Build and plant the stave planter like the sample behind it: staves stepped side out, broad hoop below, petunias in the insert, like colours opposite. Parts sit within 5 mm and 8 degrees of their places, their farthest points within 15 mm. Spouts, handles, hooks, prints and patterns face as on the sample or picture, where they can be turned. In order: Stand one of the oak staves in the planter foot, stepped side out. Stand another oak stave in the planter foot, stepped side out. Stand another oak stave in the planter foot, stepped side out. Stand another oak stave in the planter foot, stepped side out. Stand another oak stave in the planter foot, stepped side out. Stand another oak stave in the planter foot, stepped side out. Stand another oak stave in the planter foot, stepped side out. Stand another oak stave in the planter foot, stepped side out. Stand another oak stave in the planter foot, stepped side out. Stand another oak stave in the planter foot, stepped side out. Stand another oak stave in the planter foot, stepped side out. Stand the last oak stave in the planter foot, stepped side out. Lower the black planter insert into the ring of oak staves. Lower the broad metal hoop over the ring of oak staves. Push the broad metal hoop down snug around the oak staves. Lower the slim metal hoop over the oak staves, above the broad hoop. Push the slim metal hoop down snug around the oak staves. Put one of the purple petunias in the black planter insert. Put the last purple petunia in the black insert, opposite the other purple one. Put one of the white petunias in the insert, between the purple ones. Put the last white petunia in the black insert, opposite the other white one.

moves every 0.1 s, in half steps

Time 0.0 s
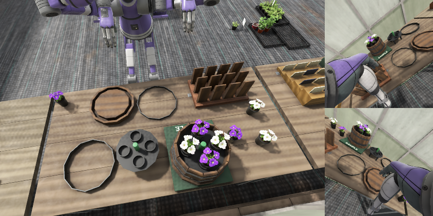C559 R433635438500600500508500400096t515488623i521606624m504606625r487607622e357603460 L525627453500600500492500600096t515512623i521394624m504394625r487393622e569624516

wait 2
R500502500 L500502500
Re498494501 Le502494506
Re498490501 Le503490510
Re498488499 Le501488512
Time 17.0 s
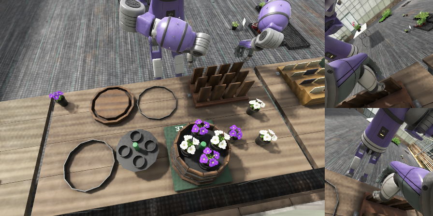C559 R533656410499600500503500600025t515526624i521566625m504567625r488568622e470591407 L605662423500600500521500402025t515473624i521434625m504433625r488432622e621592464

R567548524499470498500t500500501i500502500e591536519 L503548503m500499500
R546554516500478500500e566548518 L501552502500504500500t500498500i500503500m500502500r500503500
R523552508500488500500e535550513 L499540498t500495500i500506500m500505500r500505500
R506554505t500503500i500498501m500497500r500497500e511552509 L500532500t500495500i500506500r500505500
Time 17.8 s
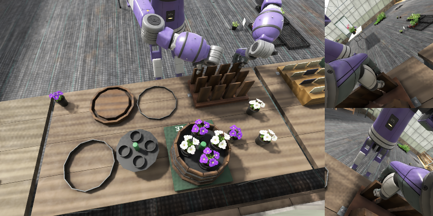C559 R544675414500600500486500599014t515533624i521562626m504561625r488562622e486608412 L606674424500600500515500401010t515467625i521442626m504441625r488441622e620597462

Rt500503500i500494500m500495500r500495500 Lt500500499i500501499m500505500r500505500
Rt500504500i500494500m500494500r500495500 Lt500495498i500505498m500501499r500507500
Rt499500500i500494500m500499500r500495500 Lt501488496i499507497m500501498r500506500
Rt500507498i500497499m500498499r500494500 Lt501481494i499510496m500502498r500503499
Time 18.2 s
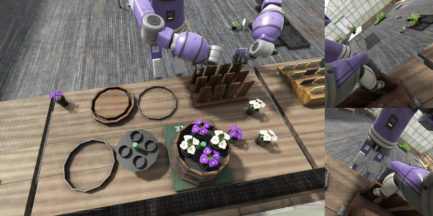C559 R544675414500600500486500599009t515533625i521557626m504557626r488557622e486608412 L606674424500600500515500401009t515468625i521445626m504444625r487446623e620597462

R500498500t501514495i500495497m500498498r500496500 L500496500t502479493i499511496m500504498r501504498
R500480500t502520492i499493496m500495497r500497499 L500478500r501505498
R500458500t502519493r501495498 L500456500500498500500r501505498
R495450497499510498500i499491497 L500440500500490500500
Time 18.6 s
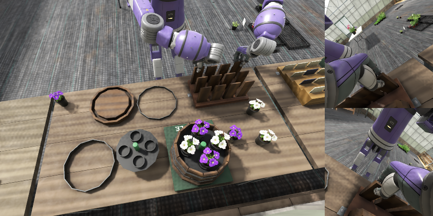C559 R544670414500600500485500599007t515535624i521557625m504557625r487555623e485606411 L606670424500600500515500401007t516467624i521444626m504445624r487446622e621595463

R491456496500522500500 L501430502500480500500t501481494e509468516
R488468493500532500500i500488496r500498499 L501430504500470500500e510468520
R485476492500536500500t499517494r500498499 L502436501500466500500
R481484491500536500500 L501442498502464499500
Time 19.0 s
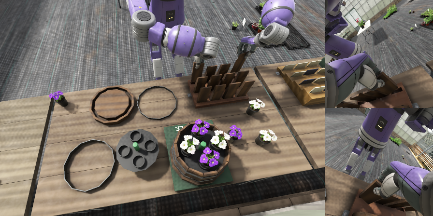C559 R542663413500600500507500600007t517535624i521558626m504556625r487554622e476602409 L606655424500600499535499406007t516466625i521444626m504445624r488447622e623589468

R480486489500538500500e445488489 L496446495502462499500
R478488490502538499500e445488491 L493450492500462500500
R476490488502538499500e444490493 L493454492500462500500
R476492488500536500500 L492456488500464500500
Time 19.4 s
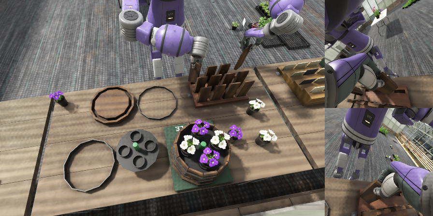C559 R537660411500600500535500594007t516535624i521558626m504556625r487554622e463600407 L605644422500600500560500420007t516466625i521444626m504445624r488447622e624586471

R476494488500536500500 L492462486500464500500t499482493
R473496487500536500500 L491464482500464500500
R473496485500536500500 L489466482500464500500e500484508
R473496485500536500500 L488468481500464500500
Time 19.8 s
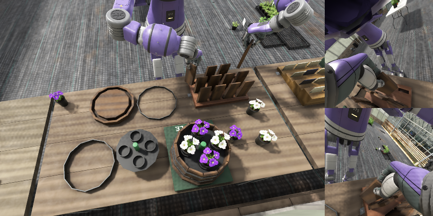C559 R531659408500600500559500581007t516535624i521558626m504556625r487554622e451599407 L603636419500600500579500439007t516466624i521444626m504445624r488447622e624583472

R471498486500536500500 L489470478498464501500
R471502486499536498500t498517495m501496499r501497499e446490509 L489474478498464501500
R473500487499536498500 L488474479500464500500
R471500486500536500500 L487474477501464502500
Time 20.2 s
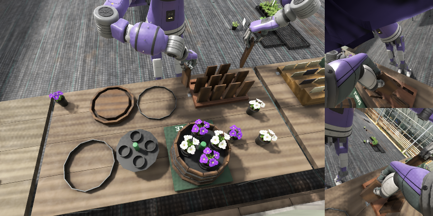C559 R525659405500600500579500561007t516535625i521558626m504556625r488554622e440597409 L601630414500600500593500463007t516466624i521444626m504445624r488447622e625581473

R470500484500538500500 L488474474500462500500
R471502486500536500500 L488476474500462500500
R471502488500536500500 L488476474498464501500e500484508
R471502486500538500500 L488476474498464501500
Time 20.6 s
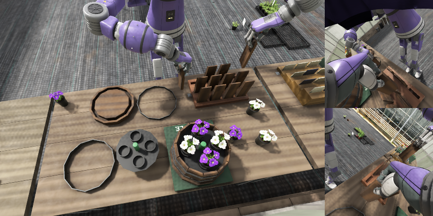C559 R519660401500600500593500537007t516535625i521558626m505556625r488554622e429595413 L598624408500600500600500491007t516466624i521444626m504445624r488447622e625579475

R471502486500536500500e463482517 L488478474500464500500
R471502488500536500500e465482516 L490480474500464500500t498482494
R473500487500536500500e468484518 L492478471500464500500
R473502487500536500500e472486517 L492480473500464500500
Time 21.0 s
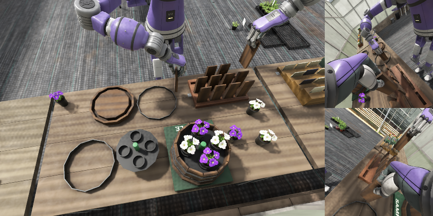C559 R513660399500600500600500510007t516535625i521558626m505556625r488554622e422592417 L596620403500600501598500518007t515466624i521444626m504445624r488447622e625577475

R473500485500536500500e472484517 L492478473498464501500
R473502487500538500500e473486516 L493482475498462501500
R475498486500538500500e476486517 L495478474498462499500
R473498487500536500500e478488517 L495480476500464500500
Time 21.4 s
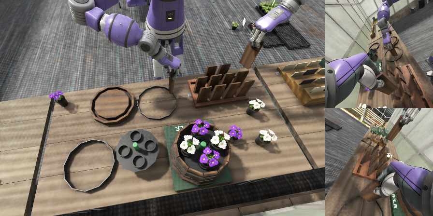C559 R507660395500600500598500481007t516535625i521557626m505556625r488554622e416589421 L594615397500600500589500545007t515466624i521444626m504445624r488447622e625575477

R473500487500536500500 L495482474500464500500
R475498486500536500500t498517493i499489496r500496498 L495486476500464500500
R478494488500534500500 L496480478498464501500
R483498492500526500500 L498484480500462500500
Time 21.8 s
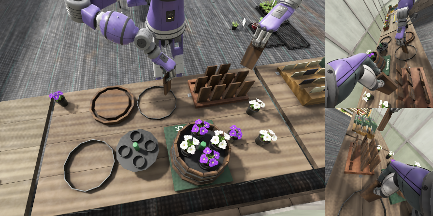C559 R501660393500600500590500456007t516535624i521558626m505556625r488554622e411588424 L593611392500600500573500568007t515466624i521444626m504445624r488447622e624572478

R488500495500518500500 L498486480500464500500
L499490482500466500500e497480503
L499490484500466500500e493480506
L500492487499474498500e495484504
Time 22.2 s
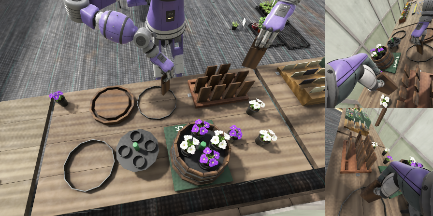C559 R500660392500600500586500449007t516535624i521557626m505556625r487554622e410589425 L593609387500600500553500585007t515466624i521444626m504445624r488447622e623568478

L500496494499484498500e497490503
L499496498498492501500
hold
hold
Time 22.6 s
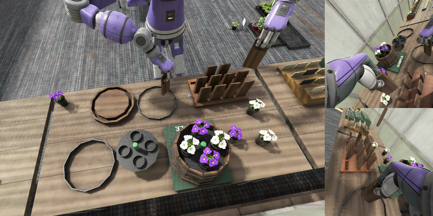C559 R500660392500600500586500449007t516535624i521557626m505556625r487554622e410589425 L593608387500600500546500589007t515466624i521444626m504445624r488447622e623567479

hold
B502497496
B507492489
B512487481
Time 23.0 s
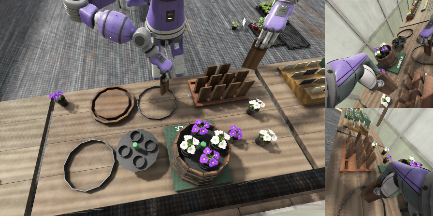C559 R497659391500600499586500448007t516535624i521557626m505556625r487554622e408589425 L591608385500600499547501588007t515466624i521444626m504445624r488447622e621567476

B516481474
B520476468
Rt498517494m500497499 B523472463
B526469457
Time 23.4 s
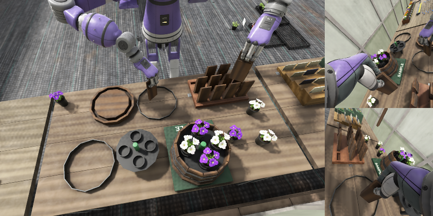C559 R479660382500600500580500440007t516535624i521557626m505556625r487554622e393589424 L571608367500600499555501583007t515466624i521444626m504445624r488447622e610567455

B529466453
B530464450
B530463449
B531462448
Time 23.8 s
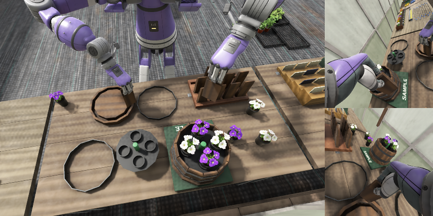C559 R448660372500600500570500429007t516535624i521557626m505556626r487554622e369589426 L536608342500600500567500574007t515466624i521444626m504445624r488447622e589567424

B530463450
Lt497482494 B529464451
B528467454
B525470459
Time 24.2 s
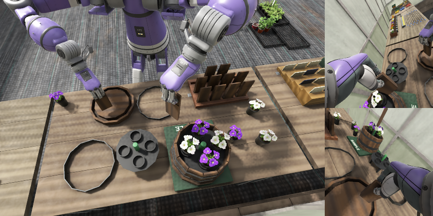C559 R416660366500600500559500419007t516535624i521557626m505556626r487554622e347589432 L499608324500600500578500563007t515466625i521444626m504445624r488447622e563567397

B522474464
B518478470
L502498501 B514484477
R502498501 B509489485
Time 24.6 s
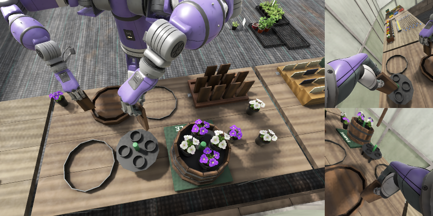C559 R395660365500600500551500414007t516535624i521557626m505556626r487554622e333589437 L474608316500600500583500556007t515466625i521444626m504445624r488447622e545567382

B505495492
hold
hold
hold
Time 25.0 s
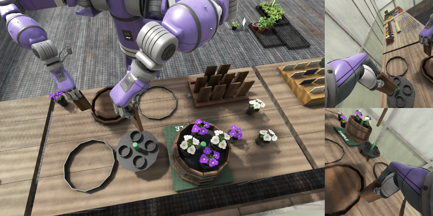C559 R393660365500600500550500414007t516535624i521557626m505556626r487554622e331589438 L471608315500600500584500554007t515466625i521444626m504445624r488447622e542567380

hold
hold
hold
hold
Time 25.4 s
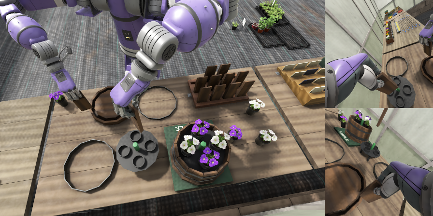C559 R392660365500600500550500414007t516535624i521557626m505556626r487554622e331589438 L471608315500600500584500554007t515466625i521444626m504445624r488447622e542567380

L498500501500498500500
R507500496500508500500t497517494r501495498 L488512503500492500500
R514502492500518500500 L478524509500482500500
R521506488500526500500 L468538511500472500500e494502493
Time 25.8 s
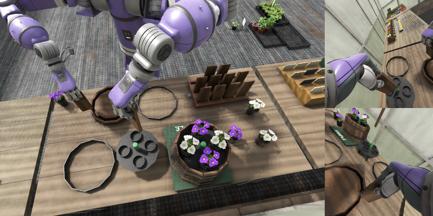C559 R394660364500600500544500410007t515535624i521557626m505556626r488553622e331590436 L468611315500600500580500560007t515466625i521444626m504445624r488447622e542567380

R527504484498532501500 L460546512500466500500t498482494m500502499r500505498e489500491
R530504481498536501500 L454552513500464500500e479496485
R529502479498538501500 L454550515500462500500e475496480
R532506480500538500500 L454554515501462502500e466498477
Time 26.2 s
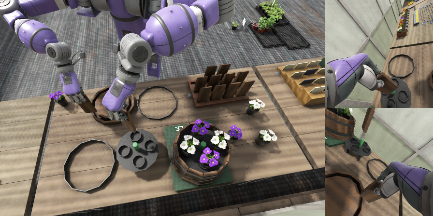C559 R400661360499600499519499402007t515535624i521557626m505556626r488553622e336593427 L459622319500600500561500579007t515466625i521444626m504445624r487447622e538567377

R532504480498536501500 L454550513499462502500e457490475
R532506482498536501500 L453554516500460500500e445492470
R528508483500536500500e520510467 L452550514500462500500e439496470
R525512484500536500500e543514454 L454550513501462502500e435502469
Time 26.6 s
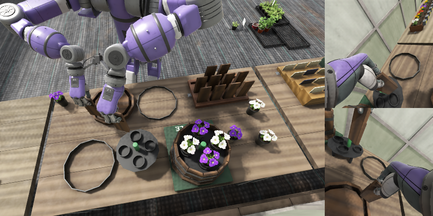C559 R407663356500600499492499400007t515535624i521557626m505556626r488553622e343597416 L449634322500600500536500593007t515466625i521444626m504445624r487447622e526566371

R523514485498534501500e543512456 L454548513499462502500e429502471
R515522494501526502500 L456560515502462499500
R508504493498516501500 L456542513498464501500
R504504499500508500500 L468536511500472500500
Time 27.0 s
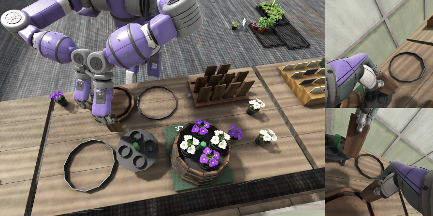C559 R410665354499600499472498404007t515535624i521557626m505556626r488553622e350599409 L439645325500600499509501600007t515466625i521444626m504445624r487447622e510567365

L479524508501482502500
L491510505
L499502502500498500500
R500500500 Lr502506497
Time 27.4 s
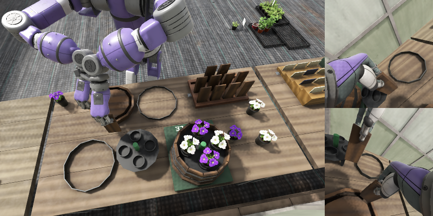C559 R410666354499600499471498404007t515535624i521557626m505556626r488553622e351599408 L436648326499600500500500600007t515466625i521444626m504445624r487447622e505569363

hold
hold
Lr501504498
L500500500
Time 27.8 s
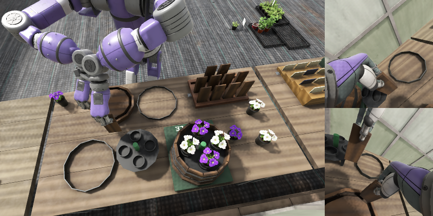C559 R410666354499600499471498404007t515535624i521557626m505556626r488553622e351599409 L436648326499600500500500600007t515466625i521444626m504445624r488447622e505569363

R500506500
R500512500502498499500
R500520500
R500524500
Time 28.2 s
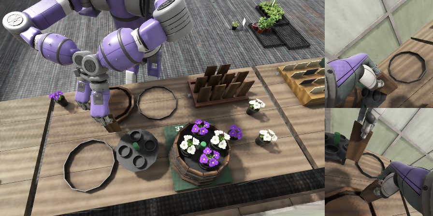C559 R410668354499600500472499404007t515535624i521557626m505556626r488553622e351601409 L436648326499600500500500600007t515466625i521444626m504445624r488447622e505569363

R500530500
R500532500
R500522500
hold
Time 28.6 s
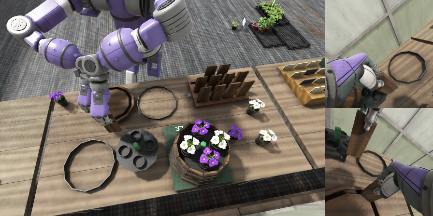C559 R410674354499600499472499404007t515535624i521557626m505556626r488553622e351604408 L436648326499600500500500600007t515466625i521444626m504445624r488447622e505569363

hold
Rt499517494
Rt499513496i500492497m500498499r500497498
Rt500504499i500497499m500499500r500499499
R498500501t500499500i500501500m500501500r500501500
Rt500499500m500502500r500501500
Rt500499500i500502500m500502500r500502500
R500498500t500498500i500502500m500503500r500503500
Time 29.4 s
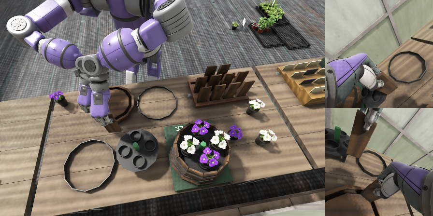C559 R410674354499600500472499404011t515532625i521559626m504558626r487555622e351605409 L436648326499600500500500600007t515466625i521444626m504445624r488447622e505569363

R500492500t500495500i500506500m500507500r500507500
R500476500t500493500i500508500m500509500r500510500e498480499
R498460501500498500500t500495500r500510500e494470502 L499500502
R488446503500490500500t500498500i500503500e480462516 L491508513
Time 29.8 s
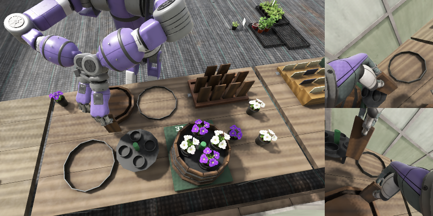C559 R410669354499600499473499404025t515526625i521567626m504566626r487565622e350601409 L436648326499600500500500600007t515466625i521444626m504445624r488447622e505569363

R477442507500480500500 L481518528
R458456514500472500500 L469530551
R443478519500466500500 L461538566e450510494
R431496522499462498500 L456540569e442512494
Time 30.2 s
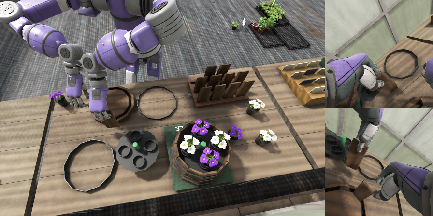C559 R402660357499600499492499400026t515526625i521567626m504567626r487568622e341594420 L430654336499600500500500600007t515466625i521444626m504445624r488447622e498571362

R426506524499462498500 L459540566e444516495
R426514524502464499500 L468538553
R425514522502462501500 L477536542
R431516520500464500500 L485532527502500499500
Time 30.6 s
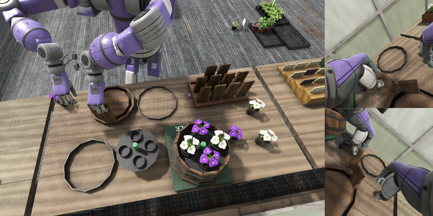C559 R386662362499600499520500402026t515526625i521567626m504568626r487568622e331593438 L423662348499600500500500600007t515466625i521444626m504445624r488447622e487576361

R435510519500466500500 L487524518
R453506516500474500500e490488536 L493512510
R469502509500482500500
R487500504
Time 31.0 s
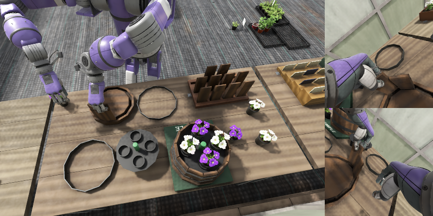C559 R375664365500600499539499408026t515526625i521567626m504568626r487568622e328591448 L421666351499600500501500600007t515466625i521444626m504445624r488447622e484578361

hold
R498502501
hold
R500500500500498500500
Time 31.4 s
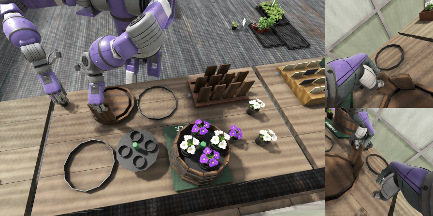C559 R374664365500600499540499408026t515526625i521567626m504568626r487568622e328591448 L421666350499600500501500600007t515466625i521444626m504445624r488447622e485578361

hold
hold
L495504506498500499500
L491510511e487520498
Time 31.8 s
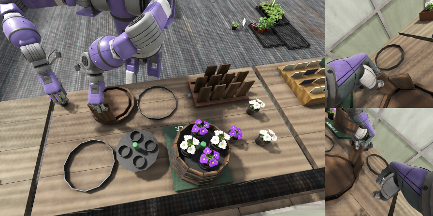C559 R375664365500600499541499409026t515526625i521567626m504568626r487568622e328591448 L421666351500600499501501600007t515466625i521444626m504445624r488447622e484578361

L493520510e493530496
L497526505e496534495
L500530500e497532497
L500534500e501536496
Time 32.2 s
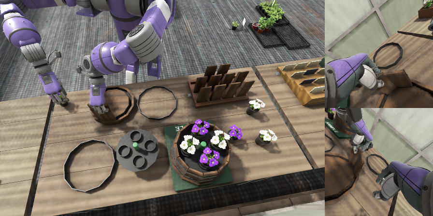C559 R375664365500600499541499409026t515526625i521567626m504568626r487568622e327592448 L420672352500600499501501600007t515466625i521444626m504445624r488447622e483585360

L500520500e501526498
hold
Lt500482494r500504498
hold
R501500498500502500500 Lt500487496i500509497r500503498
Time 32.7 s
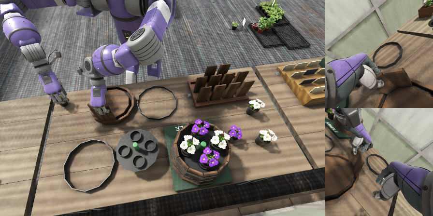C559 R375664365500600499541499409026t515526625i521567626m504568626r487568622e328591448 L420674352500600499500501600007t515466625i521444626m504445624r487447622e483588360

R504494491500510500500 Lt500495499i500503499m500501500r500501500
R510486483500518500500 L500500500t500501500i500499500m500499500r501500500
R513478473500526500500 Lt500501500i500499500m500498500r501499500
R518474468500532500500 Lt500502500i500498500m500498500r500498500
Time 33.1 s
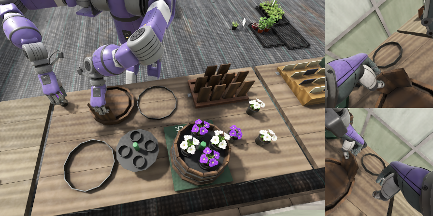C559 R377660361500600499526499403026t515526625i521567626m504568626r487568622e328591445 L420674352500600499500501600011t515469625i521442626m504443624r488446622e483588360

R514480475500526500500 L500498500t500502500i500498500m500497500r500497500
R510486485500518500500 L500494500t500505499i499493499m500494500r500493500
R504492493 L500488500t500506499i500490499m500491500r500491500
L500478500t500504500i500492500m500493501r500490500
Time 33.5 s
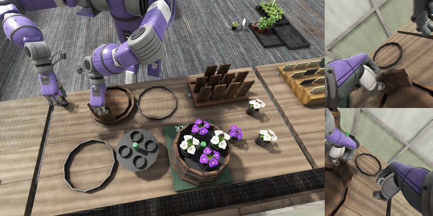C559 R378658358500600499515499401026t515526625i521567626m504568626r487568622e330590440 L420672352500600499501501600024t515474624i521434625m504436624r488438622e484587360

L502458499t500501500r500493500
R500500500 L508442498500502500500m500498501
L527444492500512500500e547454503
L546456487500520500500i500501499e570458505
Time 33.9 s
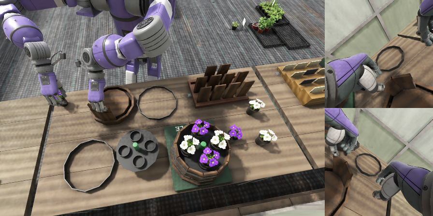C559 R378658358500600499515499401026t515526625i521567626m504568626r487568622e330590440 L424660351500600499507501600026t515474624i521432626m504433625r488433622e489580360

L546472487500518500500e568472505
L531486491500512500500
L513494496
hold
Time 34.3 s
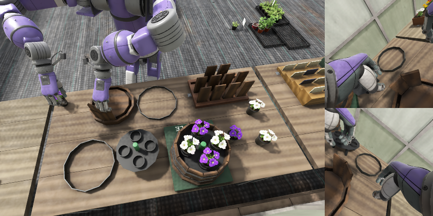C559 R378658358500600499515499401026t515526625i521567626m504568626r487568622e330590440 L430657349499600499514501599026t515474624i521433625m504433625r488432622e500576361

hold
hold
hold
B496503505
B491508514
